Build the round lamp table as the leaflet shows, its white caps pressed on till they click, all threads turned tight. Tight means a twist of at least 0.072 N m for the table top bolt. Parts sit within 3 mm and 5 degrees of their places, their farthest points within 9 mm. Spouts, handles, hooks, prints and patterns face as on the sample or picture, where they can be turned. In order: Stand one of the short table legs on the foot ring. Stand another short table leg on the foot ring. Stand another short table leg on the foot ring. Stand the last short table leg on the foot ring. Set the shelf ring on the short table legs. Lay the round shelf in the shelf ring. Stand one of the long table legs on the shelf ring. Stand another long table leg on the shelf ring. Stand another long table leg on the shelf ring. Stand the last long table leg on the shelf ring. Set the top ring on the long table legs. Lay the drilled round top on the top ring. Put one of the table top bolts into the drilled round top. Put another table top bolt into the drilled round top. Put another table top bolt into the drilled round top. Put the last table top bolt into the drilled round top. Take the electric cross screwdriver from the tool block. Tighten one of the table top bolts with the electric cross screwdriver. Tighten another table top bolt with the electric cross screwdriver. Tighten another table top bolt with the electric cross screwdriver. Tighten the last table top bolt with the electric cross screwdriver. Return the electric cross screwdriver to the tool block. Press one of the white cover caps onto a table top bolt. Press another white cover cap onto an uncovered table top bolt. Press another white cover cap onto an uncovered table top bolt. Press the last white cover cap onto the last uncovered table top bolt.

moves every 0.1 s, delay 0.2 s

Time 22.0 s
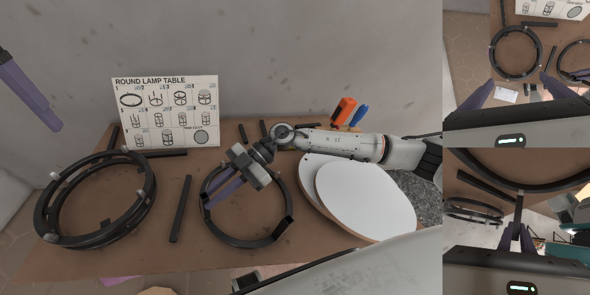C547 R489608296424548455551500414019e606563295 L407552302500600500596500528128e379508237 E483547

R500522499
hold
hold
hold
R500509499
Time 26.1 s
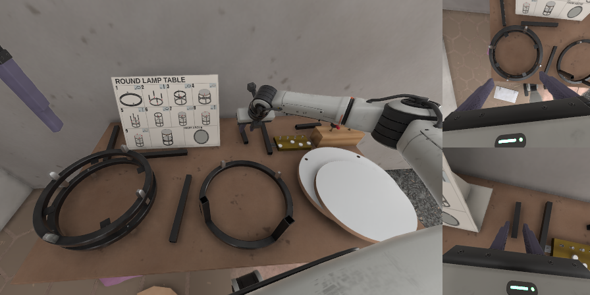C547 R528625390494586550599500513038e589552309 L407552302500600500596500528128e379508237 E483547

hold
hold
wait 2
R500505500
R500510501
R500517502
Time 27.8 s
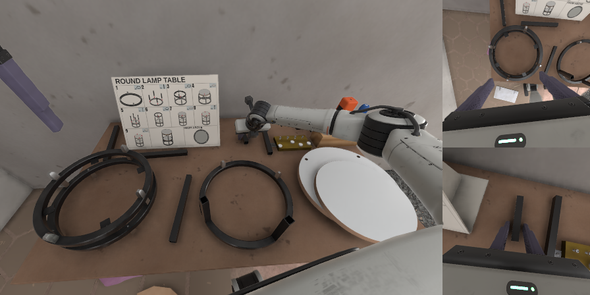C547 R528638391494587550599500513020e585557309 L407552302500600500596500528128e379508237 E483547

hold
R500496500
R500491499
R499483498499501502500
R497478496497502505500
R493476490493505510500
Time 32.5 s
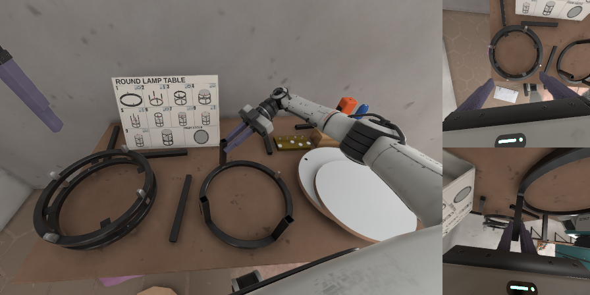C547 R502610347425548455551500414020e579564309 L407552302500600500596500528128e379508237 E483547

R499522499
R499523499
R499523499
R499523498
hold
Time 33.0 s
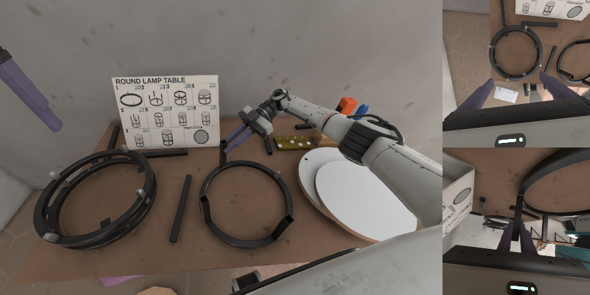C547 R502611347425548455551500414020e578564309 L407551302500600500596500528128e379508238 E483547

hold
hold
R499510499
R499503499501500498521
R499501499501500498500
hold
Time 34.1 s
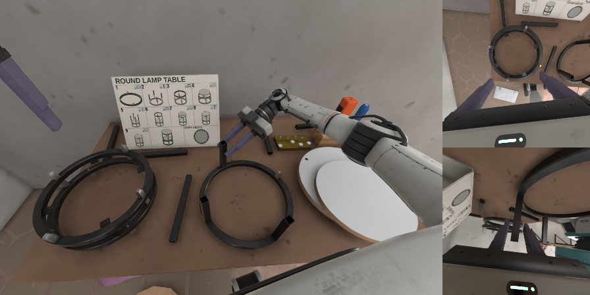C547 R502612346426550456551500414041e580564308 L407551302500600500596500528128e379508237 E483547

R514488508
R516482509
R515476509
R511474507
R507475504
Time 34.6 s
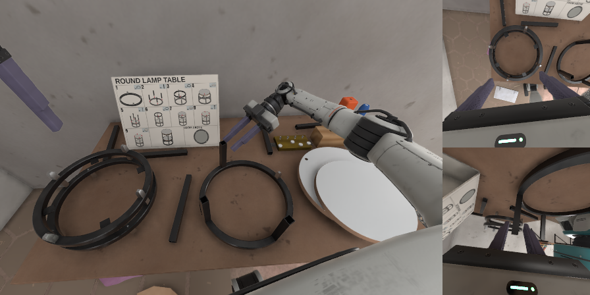C547 R508605350426550456551500414041e582559309 L407551302500600500596500528128e379508237 E483547

R503481502
R501487500
R500494499
R500498500
hold
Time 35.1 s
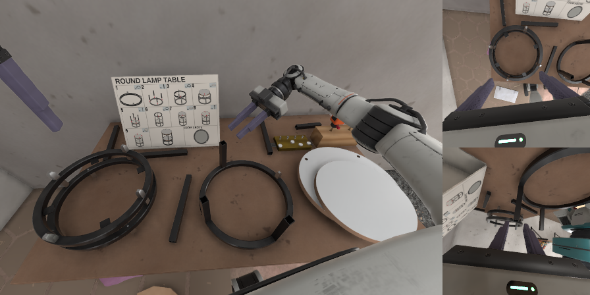C547 R511594352426550456551500414041e583555310 L407551302500600500596500528128e379508237 E483547

hold
hold
R500504500e500502500 L500504500e500504500
R500511500e500508500 L500511500e500510500
R500518500e500516500 L500518500e500517500
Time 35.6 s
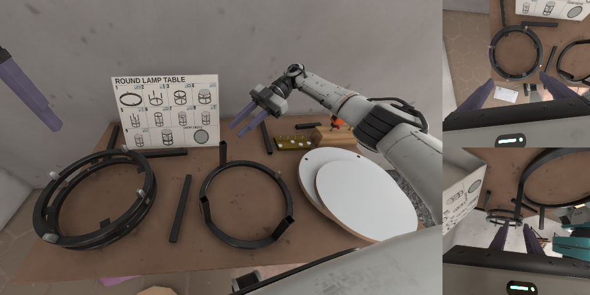C547 R511594352426550456551500414041e583555310 L407552302500600500596500528128e379508237 E483547

R500523500e499521500 L500524500e499522500
R500525500e499522500 L500525500e499523500
R500522500e500521500 L500522500e500521500
R500521500e500521500 L500521500e500521500
R500520500e500521500 L500520500e500520500
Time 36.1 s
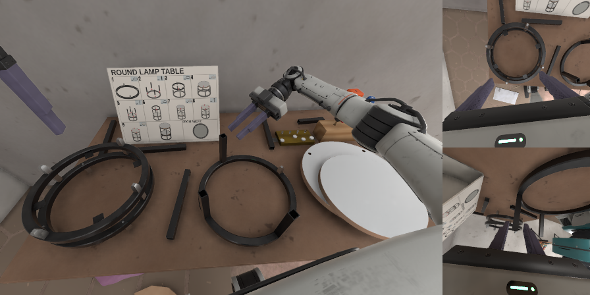C547 R511596352426550456551500414041e583555310 L407553302500600500596500528128e378509237 E483547

R500521500e500521500 L500521500e500520500
R500521500e500521500 L500520500e500520500
R500520500e500520500 L500520500e500521500
R500519500e500520500 L500519500e500520500
R500517500e501519500 L500518500e501519500
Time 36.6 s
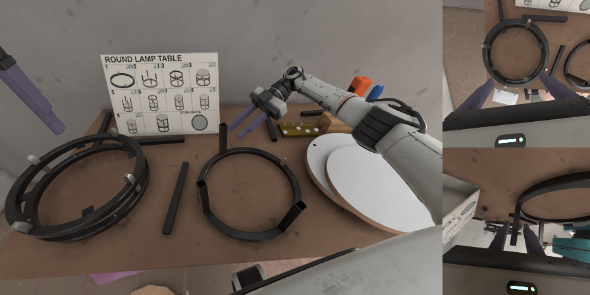C547 R511596352426550456551500414041e583556310 L407553302500600500596500528128e378509237 E483547

R500512500e502516500 L500512500e502515501
hold
hold
hold
L500502500
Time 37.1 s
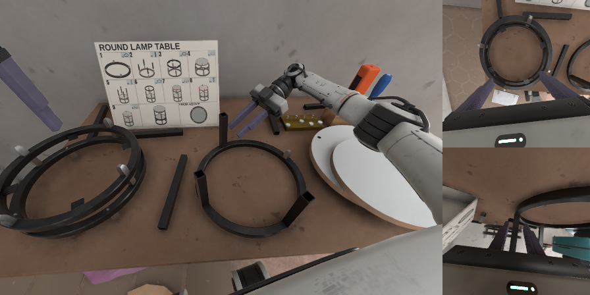C547 R511594352426550456551500414041e583555310 L407551302500600500596500528128e379508237 E483547

hold
R501501500500500499500
R506501503501501497500
R512501508503502494497
R522501515505503488500
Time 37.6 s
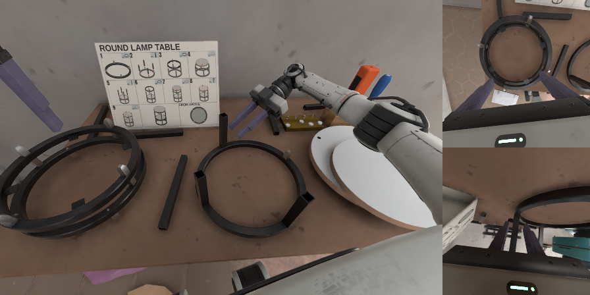C547 R512594352426552456551499414041e584554310 L407552302500600500596500528128e379508237 E483547

R531502521507504483500
R539502526508505480500
R544502528510506477500
R546501529511507476500
R546500530511508477500
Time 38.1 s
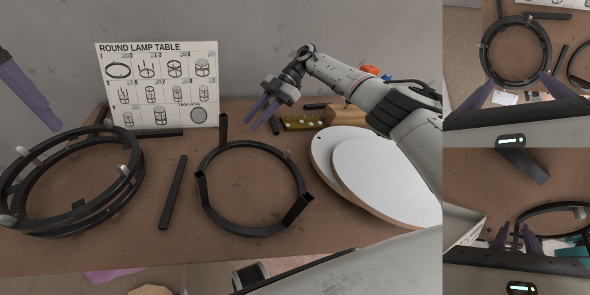C547 R530595364444577470543496410038e586544311 L407552302500600500596500528128e379508237 E483547

R546500531511508478500
R546499530512508478500
R547498530513508478500
R547498530513508478500
R547498531514509478500
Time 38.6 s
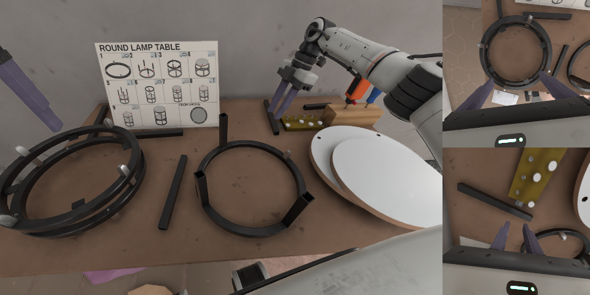C547 R555595380479598496528502404038e588535310 L407552302500600500596500528128e379508237 E483547

R547496531514509479500
R547495530515508480500
R546495530515508480500
R546495529515508480500
R542495528515507482500
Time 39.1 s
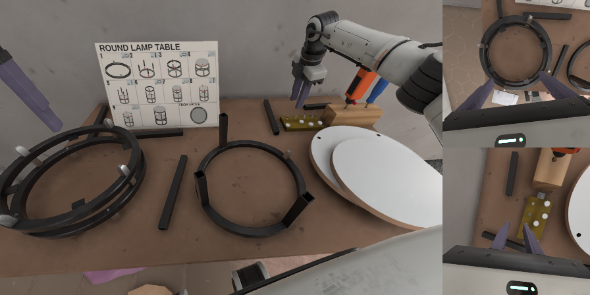C547 R581592396519596522515519403038e590532310 L407552302500600500596500528128e379508237 E483547

R535499523513506485500
R527503517510505489500
R516507511506503493500
R509509506503501496500
R503508502
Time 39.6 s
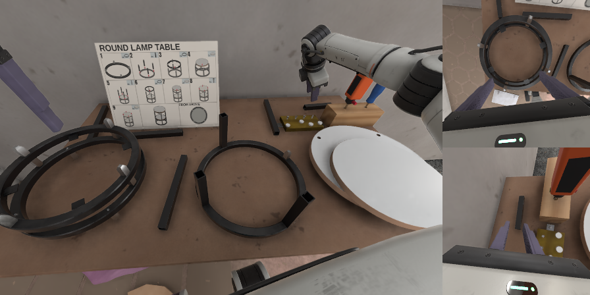C547 R598592407545582536512535407038e588534310 L407552302500600500596500528128e379508237 E483547

R501505500
R500502500
hold
hold
hold
hold
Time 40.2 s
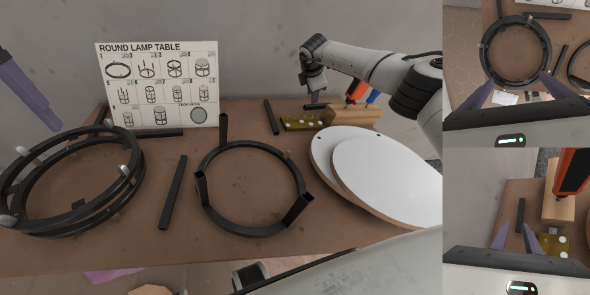C547 R599595408546581537513535407038e588535310 L407552302500600500596500528128e379508237 E483547

R500505500
R501510501
R501517502
R501520501
R501519501
R502515501
R501510501
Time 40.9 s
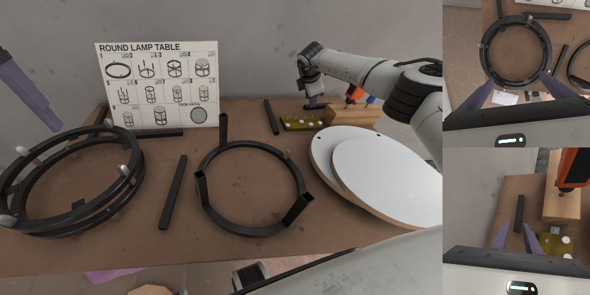C547 R600602408546581537513535407038e587539311 L407552302500600500596500528128e379508237 E483547

R500506500500500501463
R500502500
hold
hold
hold
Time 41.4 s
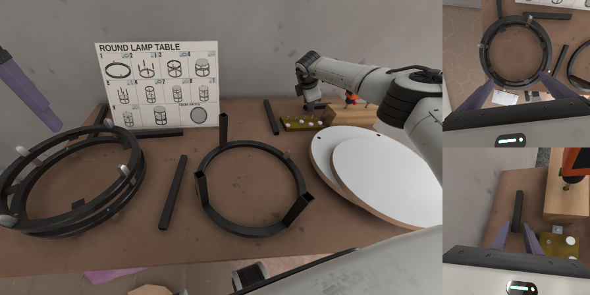C547 R600606409545581537512536407031e586540311 L407552302500600500596500528128e379508237 E483547

hold
R500504500
R500501500
R500496500
R498486499499500501500
R496475498498499503500
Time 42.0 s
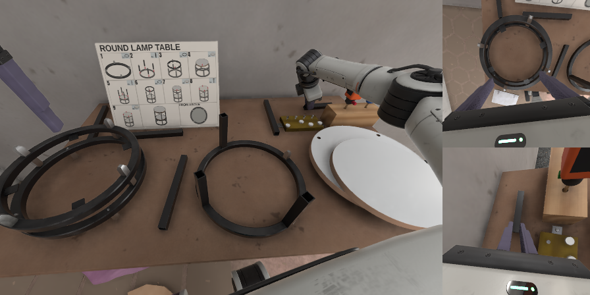C547 R600605409545581537512536407020e587540311 L407552302500600500596500528128e379508237 E483547

R490469494495497507500
R485466489492495511500
R479463484489493516500
R476462479487491519500
R474462474486490520500
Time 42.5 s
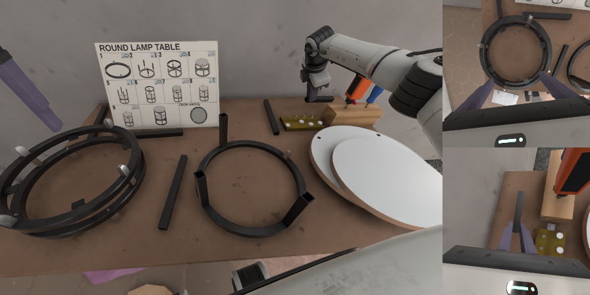C547 R595590405531590531513529405020e588531310 L407552302500600500596500528128e379508237 E483547

R474463470487490520500
R474465465487490520500
R476467460487490520500
R477470456487491520500
R478474453487491521500
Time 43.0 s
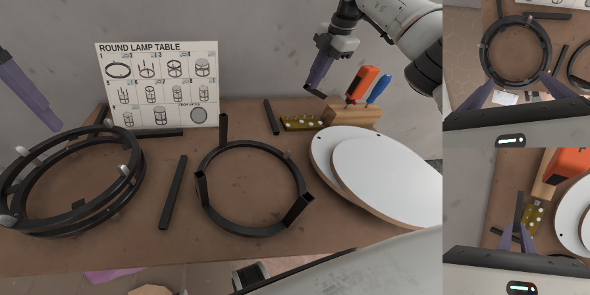C547 R581570389490599510524512404020e587522309 L407552302500600500596500528128e379508237 E483547

R477478451487491521500
R478482450487491520500e527507487
R479487448487492520500e533509482
R479492448487493521500e535516478
R479499449487494522500e534522478
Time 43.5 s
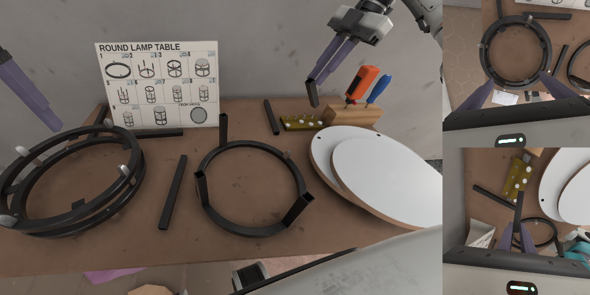C547 R568557364454587484538503408020e602524302 L407552302500600500596500528128e379508237 E483547

R479504451487494522500e531523477
R481507458488496520500e526522478
R484510467490497517500
R489513479493498511500
R494513489495499506500
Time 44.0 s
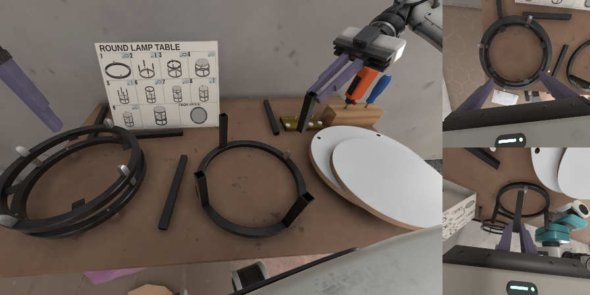C547 R558558339428559462547501412020e617535290 L407552302500600500596500528128e379508237 E483547

R497510495
R499506498
R500503500
hold
hold
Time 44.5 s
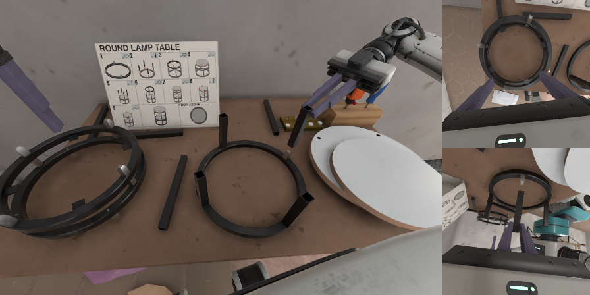C547 R555563334424550458548500412020e618538289 L407552302500600500596500528128e379508237 E483547

hold
R500504500500501500500
R500509500500502501500
R501514501500502501500
R501516501500502500500
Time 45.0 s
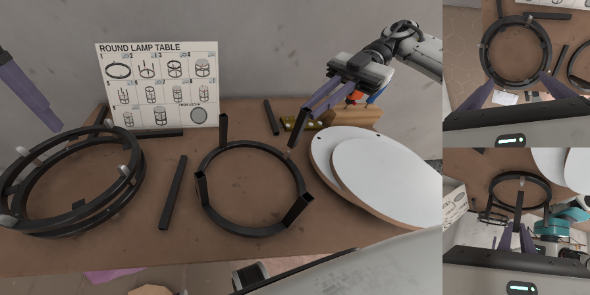C547 R555565334423550460547500412020e619538288 L407552302500600500596500528128e379508237 E483547

R501515501
R500512500
R500511500
R500511500
R501514500
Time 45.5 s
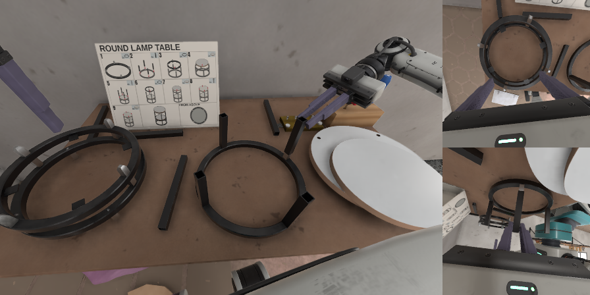C547 R555572335422550461545501411020e620540287 L407552302500600500596500528128e379508237 E483547

R500519500
R500524500
R500526500
R501527500
R500526500
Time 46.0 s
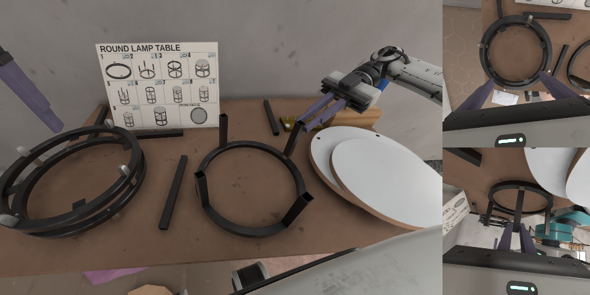C547 R555575335421547460546501411020e619542288 L407552302500600500596500528128e379509237 E483547

R500523500
R500520501
R500520501
hold
hold
